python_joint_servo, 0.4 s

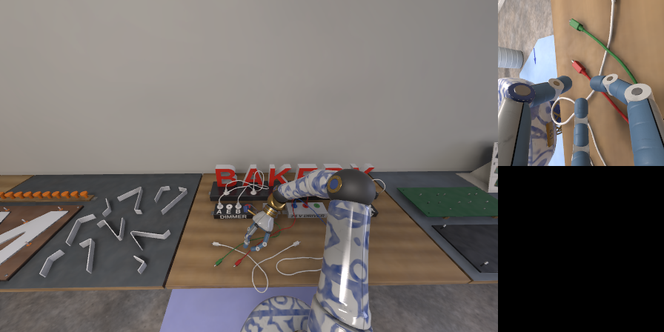R joints 24 45 33 104 16 68 44, 397 142 59, -50 55 -66, 44 -50 -75, 26, tips 0 -21 146, 18 11 146, -18 11 146. Torso joints 522. Base. Camera 28 149 715, 82 -2 -58, -2 -100 0
arm.servo_j([0.425, 0.788, 0.568, 1.819, 0.284, 1.181, 0.769])
arm.gripper.move(0.026)
arm.move_thumb(0.000, -0.021, 0.146)
arm.move_index(0.018, 0.011, 0.146)
arm.move_middle(-0.018, 0.011, 0.146)
torso.move(0.522)
base.move(0.000, 0.000, 0.000)

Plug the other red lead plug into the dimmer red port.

arm.servo_j([0.421, 0.788, 0.572, 1.847, 0.293, 1.148, 0.763])
arm.move_index(0.019, 0.011, 0.146)
